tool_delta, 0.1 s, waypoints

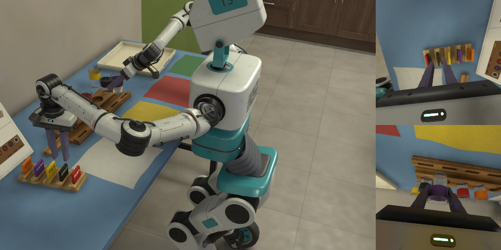R -285 857 1605, -66 71 25, -36 0 -93, 54. L -381 848 1078, 0 100 1, -98 0 21, 28. Base. Camera 961, 2 55 83, 100 -4 0

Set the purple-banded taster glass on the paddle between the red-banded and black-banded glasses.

R493519507500499499490 L499500500 B500500500
